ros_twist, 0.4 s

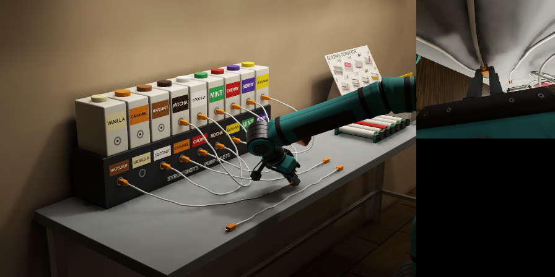R 473 -45 27, -23 -62 -75, 94 -35 0, 14. Camera -175 1549 700, 49 -82 -30, -86 -51 -2

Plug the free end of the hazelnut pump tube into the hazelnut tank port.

twist: {linear: {x: 0.104, y: 0.105, z: 0.167}, angular: {x: 0.00, y: 0.00, z: 0.72}}
gripper: {position: 0.000}
